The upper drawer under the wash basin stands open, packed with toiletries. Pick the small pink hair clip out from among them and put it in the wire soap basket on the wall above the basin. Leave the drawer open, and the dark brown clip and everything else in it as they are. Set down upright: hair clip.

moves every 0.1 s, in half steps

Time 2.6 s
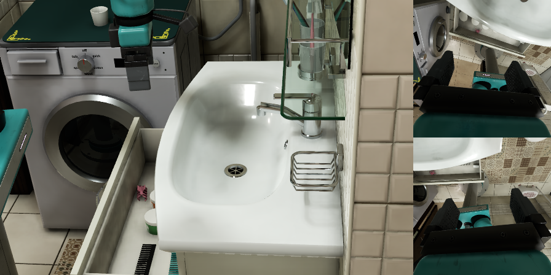C532 R463648540500600500502500400094 L473648666501600500502500400094

hold
R496510511500494500500 L497494510500498500500
R492526529498488501493 L493486523500496500500
R489546550497480502500 L490476539500492500500
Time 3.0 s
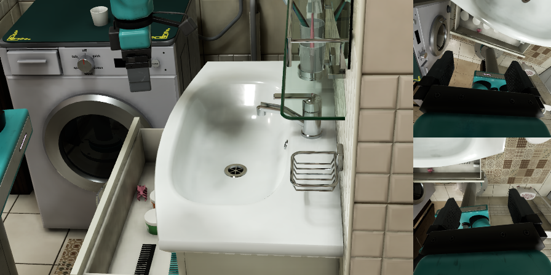C532 R462652545499600499508499400087 L472646670501600500505500400094

R484562566497470502496 L485468552500488500500
R478568576497466502500 L483462559500488500500
R478568579497466502495 L483462559500488500500
R481570579497466502500 L484464556500488500500
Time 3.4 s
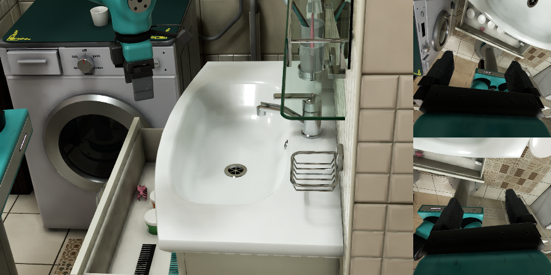C532 R457667561498600495533497406078 L468638682501600500514500401094

R480570577497468502496 L486470550500490500500
R478572576497468502500 L490478539500492500500
R480572577498466501495 L491484527501494502500
R480570577500466503500 L497490515
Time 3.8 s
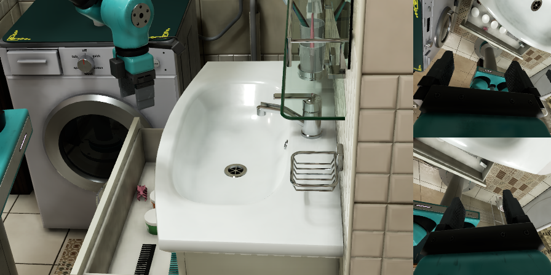C532 R453683578497600493556495417069 L466634690500600500519500402094

R478570576498466504496
R478572576497466502500
R480572577498466501495
R478572576501466502500
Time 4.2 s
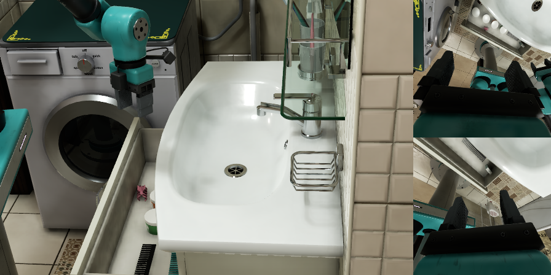C532 R448698595497599490575495435060 L466633690500600500519500402094

R478574576500466503496 L498500501
R480572575498468501500
R480574575500468503496 L500500500
R480576572500466503500
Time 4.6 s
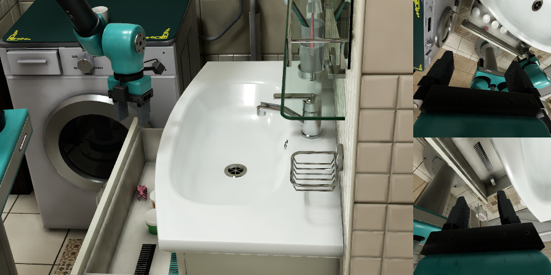C532 R444715612498599489590497456052 L466633690500600500519500402094

R482576571501466502495
R483578572501468502500
R486578570501468502496
R488580568502466503500
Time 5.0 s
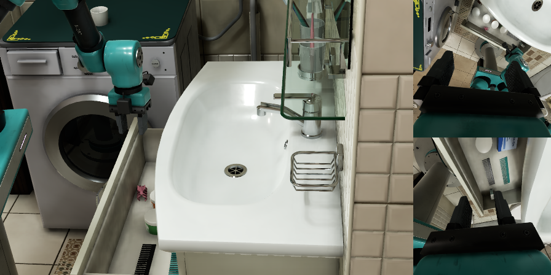C532 R440732627499599488598498480043 L466633690500600500519500402094

R489582567502466503495
R493584569504466502500
R497586567504466502496
R501584563504466502500
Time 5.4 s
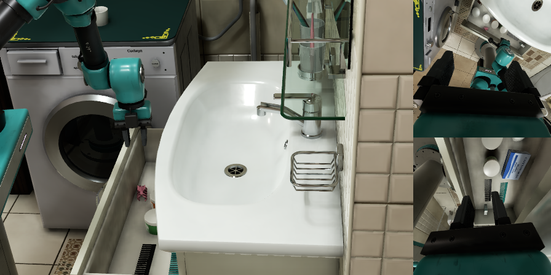C532 R439751642500600490600501506034 L466633690500600500519500402094

R506586562507466502500
R508582558508466501500
R509578554507464499500
R511570550507464499500
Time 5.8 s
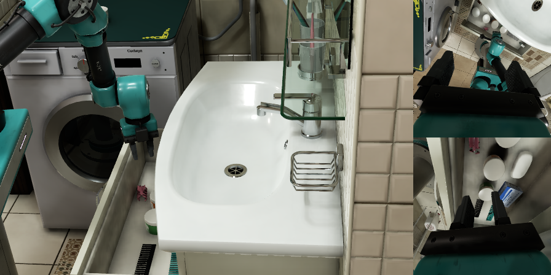C532 R440769654501600495595501532034 L466633690500600500519500402094

R512564544507466502500
R511556537507466502500
R509548531506464501500
R507538528504464502500
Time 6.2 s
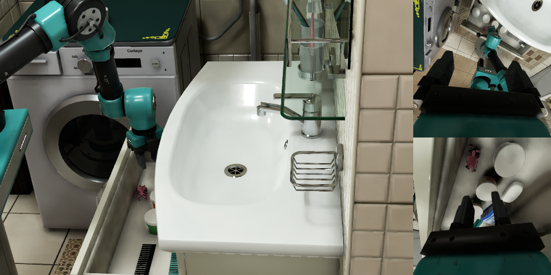C532 R442781662499600499583501556034 L466633690500600500519500402094

R506530523505464503500
R502522519505464503500
R498518514505464503500
R497512512504464505500
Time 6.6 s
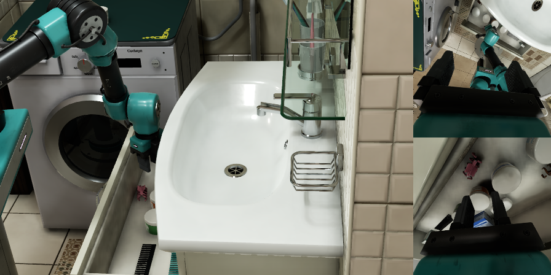C532 R442786666496600503564501577034 L466633690500600500519500402094

R496508511504464505500
R495506509504464505500
R493502508504464505500
R492500506504466505500
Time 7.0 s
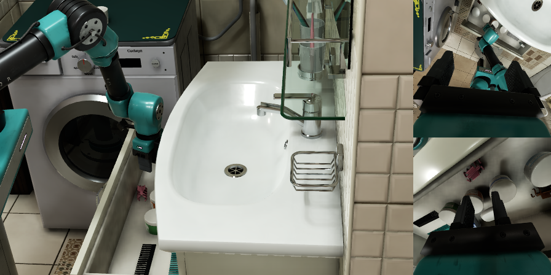C532 R441787668491600504541500591034 L466633690500600500519500402094

R491498505502466506500
R492498503501468504500
R494498502501470504500
R494498499501476504500
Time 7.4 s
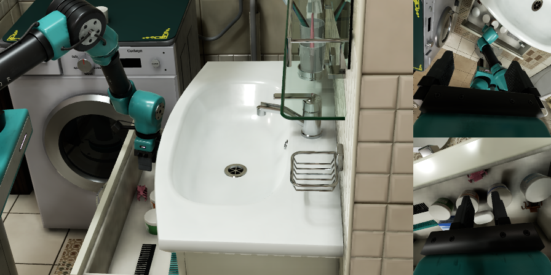C532 R440786668487599502519500598034 L466633690500600500519500402094

R497498500501484502500
R499498498500490500500
hold
R500500500
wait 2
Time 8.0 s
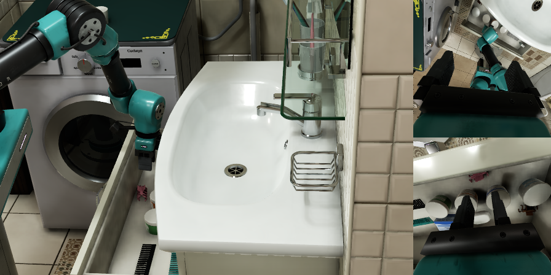C532 R439786668486599502513500599034 L466633690500600500519500402094

R502502499498498504500
R504506499496494511500
R500516497492490519500
R493524498493488526500
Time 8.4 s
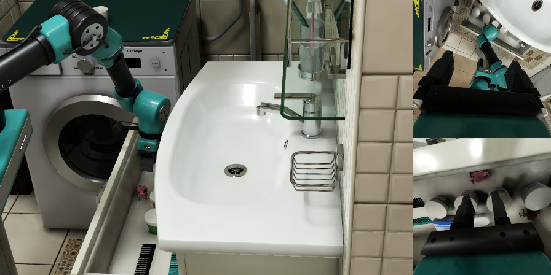C532 R440788668479598498508504600034 L466633690500600500519500402094

R486530496495488532500
R481530495500492536500
R479524496505492532500
R484514500507490525500
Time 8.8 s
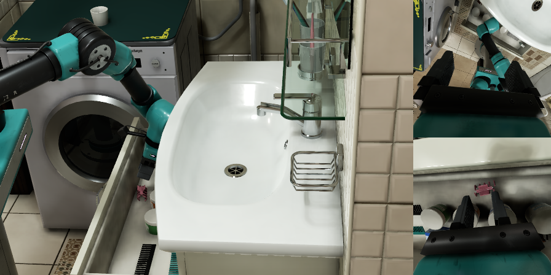C532 R436794667456590495499505600034 L466633690500600500519500402094

R488508502508490519500
R493504501507492512500
R496502498505494506500
R500500500
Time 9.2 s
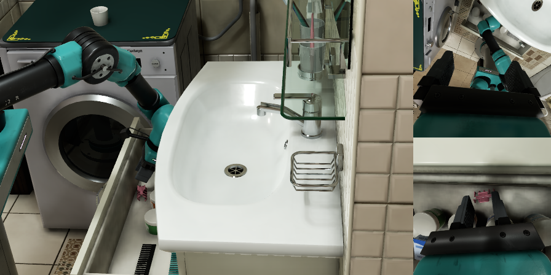C532 R434795667447585496493500600034 L466633690500600500519500402094

hold
hold
hold
R502506499499502498500
R503512500498502497500
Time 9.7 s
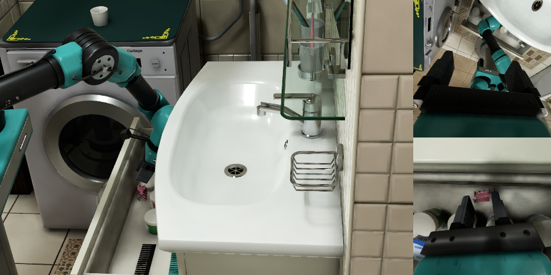C532 R434796667448585496493500600034 L466633690500600500519500402094

R504518502496500495500
R505522503
R504524502499502498500
R503524500500502500500
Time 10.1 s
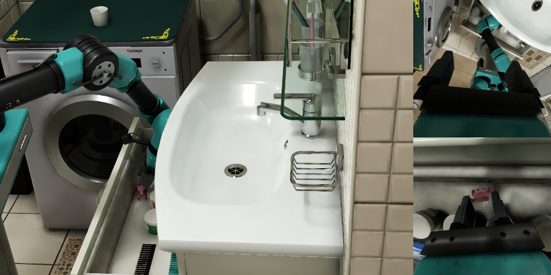C532 R435800667449586495494502600034 L466633690500600500519500402094

R498522501501500502500
R496522501
R496520498502500503500
R495516497
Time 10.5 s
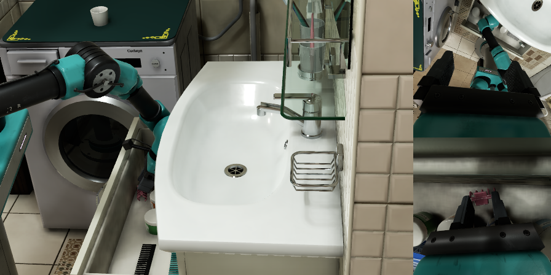C532 R434805667448585496494501600034 L466633690500600500519500402094

R495512497
R496508498501498502500
hold
hold
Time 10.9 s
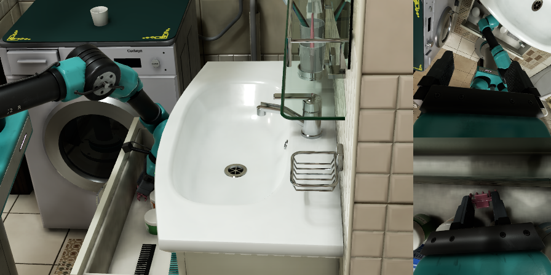C532 R434806667447585496493500600034 L466633690500600500519500402094

R500500500500500500496
hold
R500500500500500500496
R500500500500500500496
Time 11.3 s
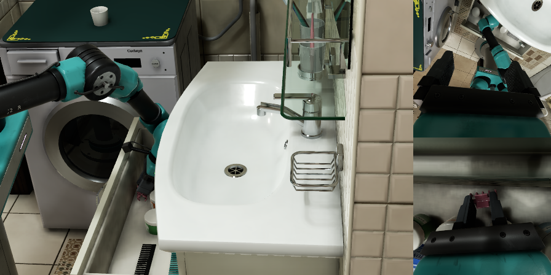C532 R434806667447585496493500600026 L466633690500600500519500402094

R500500500500500500496
R500500500500500500496
R500500500500500500496
R500500500500500500496
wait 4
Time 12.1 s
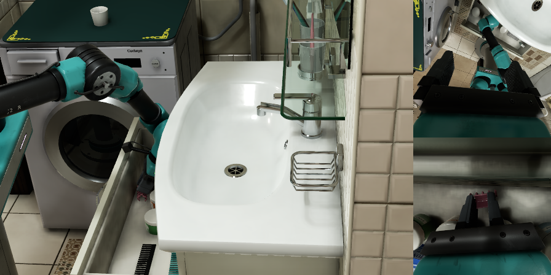C532 R434806667447585496493500600021 L466633690500600500519500402094

R504494499498500497500
R506486498496500495500
R507476499495498494500
R508470501494496492500
